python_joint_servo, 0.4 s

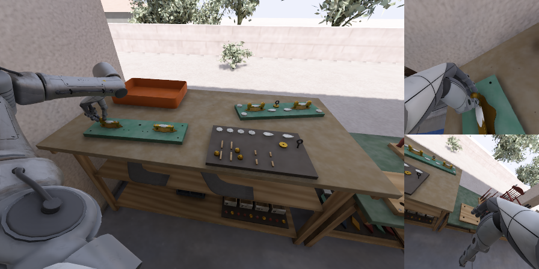R joints 16 136 -14 127 109 -36 36, 501 -450 255, 0 0 -100, 100 0 0, 104, tips 9 -10 133, 25 112 135, 7 113 135, -11 113 131. L joints 58 98 -76 88 74 -94 128, 453 784 66, -1 0 -100, 54 -84 0, 12, tips 16 -35 134, 25 -64 135, 6 -63 135, -11 -45 65. Torso joints 573. Base. Head 29 39. Camera 128 43 483, 68 38 -63, 49 -87 0
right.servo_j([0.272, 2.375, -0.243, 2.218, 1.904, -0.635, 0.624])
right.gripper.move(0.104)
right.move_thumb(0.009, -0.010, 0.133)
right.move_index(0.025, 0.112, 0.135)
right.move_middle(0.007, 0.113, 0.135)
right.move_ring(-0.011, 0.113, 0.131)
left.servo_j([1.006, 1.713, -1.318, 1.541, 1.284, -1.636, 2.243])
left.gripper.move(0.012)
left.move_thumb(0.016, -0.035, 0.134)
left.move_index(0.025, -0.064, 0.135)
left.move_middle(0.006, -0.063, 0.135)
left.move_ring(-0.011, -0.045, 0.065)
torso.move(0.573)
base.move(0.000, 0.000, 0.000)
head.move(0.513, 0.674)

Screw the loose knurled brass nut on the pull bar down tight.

left.servo_j([0.914, 1.865, -1.330, 1.727, 1.146, -1.272, 1.906])
left.gripper.move(0.000)
left.move_thumb(0.016, -0.043, 0.132)
left.move_index(0.024, -0.060, 0.134)
left.move_middle(0.006, -0.059, 0.134)
left.move_ring(-0.011, -0.046, 0.061)
head.move(0.511, 0.675)
